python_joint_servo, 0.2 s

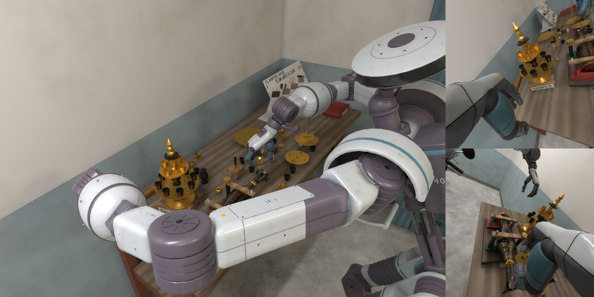R joints 96 50 -78 132 63 -59 26, 545 -15 179, 1 3 -100, 54 84 4, 12, tips 24 35 133, 26 79 135, 9 56 79. L joints -42 111 54 84 129 -51 -52, 745 499 203, 0 0 -100, -64 76 0, 43, tips 21 -26 153, 30 -89 155, 5 -90 155. Torso joints 461. Base. Camera -60 870 983, 56 -62 -56, -77 -63 -7
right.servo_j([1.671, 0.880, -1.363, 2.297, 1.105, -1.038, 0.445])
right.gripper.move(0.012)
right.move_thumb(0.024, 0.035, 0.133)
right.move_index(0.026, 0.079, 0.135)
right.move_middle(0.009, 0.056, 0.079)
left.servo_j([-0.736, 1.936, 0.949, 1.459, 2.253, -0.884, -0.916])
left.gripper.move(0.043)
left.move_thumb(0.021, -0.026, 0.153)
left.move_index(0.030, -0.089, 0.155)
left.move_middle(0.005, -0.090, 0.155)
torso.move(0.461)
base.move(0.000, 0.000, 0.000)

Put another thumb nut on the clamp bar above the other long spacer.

right.servo_j([1.671, 0.756, -1.375, 2.304, 1.034, -1.104, 0.539])
right.gripper.move(0.000)
right.move_thumb(0.024, 0.040, 0.131)
right.move_index(0.027, 0.074, 0.133)
left.servo_j([-0.738, 1.935, 0.949, 1.458, 2.254, -0.883, -0.918])
left.move_thumb(0.021, -0.025, 0.153)
left.move_middle(0.005, -0.089, 0.155)
